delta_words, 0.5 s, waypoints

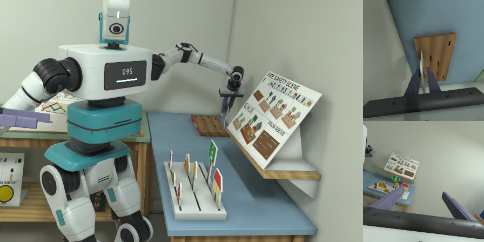R -336 295 855, 99 7 12, 14 -21 -97, 128. L 293 503 1909, -8 89 46, -98 1 -18, 22. Base. Camera 639, 3 29 96, 100 -9 0

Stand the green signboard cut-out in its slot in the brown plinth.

R right 0 tipaway 0 L up 29 near 2 open 10 B500500500
